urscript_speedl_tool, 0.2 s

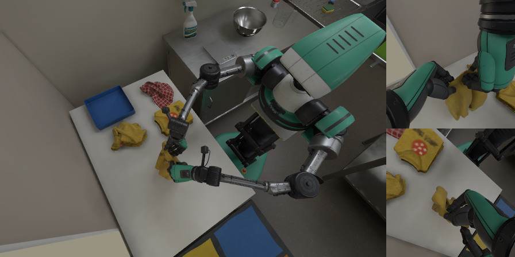R -75 834 293, -57 75 -34, 64 67 38, 0, tips 20 39 125, 20 54 126, 6 48 125, -12 47 122, -28 49 109. L -45 843 226, -30 82 49, 95 20 25, 1, tips 13 -35 125, 23 -52 126, 1 -51 127, -12 -47 122, -28 -49 109. Base. Camera 1916, 5 90 43, 100 -5 0

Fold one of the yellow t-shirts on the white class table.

speedl(in_tool([0.000, -0.002, 0.003, 0.00, 0.00, 0.00]), a=5) # right
rq_move(255) # right
set_thumb([0.000, 0.000, 0.000]) # right
set_index([0.000, 0.000, 0.000]) # right
set_middle([0.000, 0.000, 0.000]) # right
set_ring([0.000, 0.000, 0.000]) # right
set_little([0.000, 0.000, 0.000]) # right
speedl(in_tool([-0.002, -0.001, -0.001, 0.00, 0.00, 0.00]), a=5) # left
rq_move(255) # left
set_thumb([0.000, 0.000, 0.000]) # left
set_index([0.000, 0.000, 0.000]) # left
set_middle([0.000, 0.000, 0.000]) # left
set_ring([0.000, 0.000, 0.000]) # left
set_little([0.000, 0.000, 0.000]) # left
set_base([0.000, 0.000, 0.00])
